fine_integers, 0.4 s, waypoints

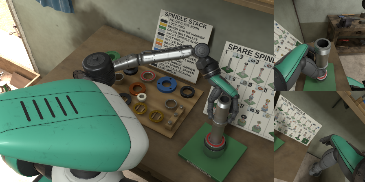R 467 -406 405, 2 0 -100, 100 3 2, 96, tips 15 -12 123, 21 106 124, 4 106 125, -13 107 122, -28 104 102. L 490 -131 208, -55 -19 -81, -32 95 -1, 28, tips 15 -16 125, 15 -74 125, 6 -45 63, -10 -43 56, -22 -42 50. Base. Camera -149 -341 1050, 51 44 -74, 61 -79 -5
46670,-40650,40502,21750,22457,228,9600,1495,-1202,12307,2112,10563,12425,395,10632,12533,-1255,10667,12163,-2813,10436,10223,49029,-13109,20770,4008,-24884,1446,2849,1493,-1607,12452,1523,-7436,12520,626,-4476,6268,-994,-4333,5572,-2178,-4168,5040,0,0,0

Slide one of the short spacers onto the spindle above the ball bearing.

46630,-40647,40472,21751,22458,223,9600,1492,-1200,12307,2112,10562,12425,393,10631,12533,-1256,10666,12164,-2814,10434,10224,49019,-13081,12285,3864,-24900,1412,1335,1604,-3148,12233,1618,-6025,12319,626,-4478,6260,-1006,-4357,5560,-2103,-4087,5109,1,-15,-1
